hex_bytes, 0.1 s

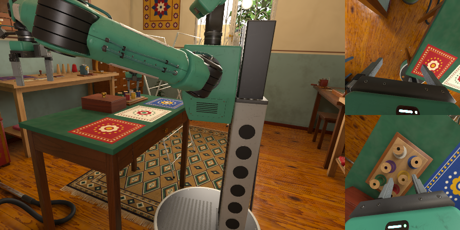R -281 269 1499, -9 97 23, 93 0 36, 53. L -456 108 695, 0 100 0, 21 0 98, 110. Base. Camera 1148, 1 29 96, 100 -4 0

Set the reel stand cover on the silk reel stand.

7FE7E67C88027F67E3857800800800800800800000800800800
